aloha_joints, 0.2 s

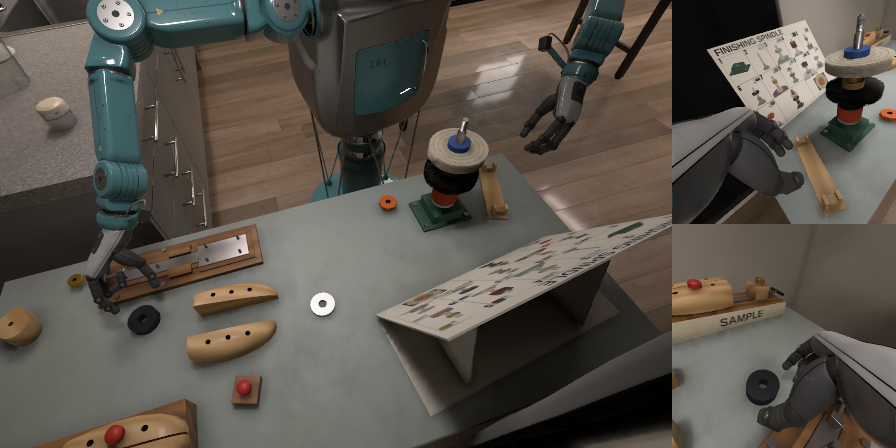R joints 47 103 -74 86 50 -20 112, 412 -720 58, 44 12 -89, 26 -97 0, 43, tips 15 7 124, 15 87 125, 6 43 74. L joints 100 66 -97 119 88 -38 35, 481 161 131, -20 -41 -89, -90 44 0, 33, tips 15 -23 124, 23 -71 125, 7 -71 125. Torso joints 210. Base. Camera 865 -467 661, -56 22 -80, 43 90 -5
[1.741, 1.153, -1.689, 2.083, 1.542, -0.658, 0.610, 0.35, 0.015, -0.023, 0.124, 0.023, -0.071, 0.125, 0.007, -0.071, 0.125, 0.827, 1.796, -1.286, 1.508, 0.865, -0.352, 1.963, 0.44, 0.015, 0.007, 0.124, 0.015, 0.087, 0.125, 0.006, 0.043, 0.074, 0.210, 0.000, 0.000, 0.000]

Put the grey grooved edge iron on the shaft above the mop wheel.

[1.741, 1.153, -1.689, 2.082, 1.542, -0.658, 0.610, 0.35, 0.016, -0.024, 0.124, 0.023, -0.071, 0.125, 0.007, -0.072, 0.125, 0.826, 1.786, -1.282, 1.499, 0.864, -0.356, 1.958, 0.45, 0.015, 0.007, 0.124, 0.015, 0.087, 0.125, 0.006, 0.043, 0.074, 0.210, 0.000, 0.000, 0.000]
